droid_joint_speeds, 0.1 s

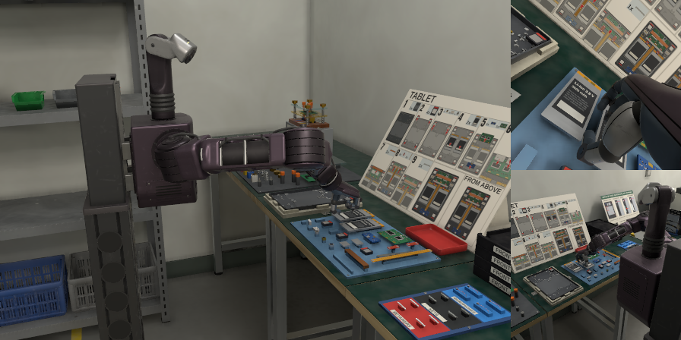R joints 103 37 -119 111 47 -54 91, 542 -78 33, 7 9 -99, 99 8 7, 19, tips 14 18 91, 14 62 91, 6 36 62, -8 33 55, -18 32 49. Torso joints 532. Base. Camera -13 -1329 565, 22 93 -28, 97 -23 -2

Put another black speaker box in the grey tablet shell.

[0.25, 0.65, -0.27, 0.39, 0.11, 0.13, -0.38, 0.76, 0.000, 0.000, 0.000, 0.000, 0.000, 0.000, 0.000, 0.000, 0.000, 0.000, 0.000, 0.000, 0.000, 0.000, 0.000, 0.000, 0.000, 0.000, 0.00]
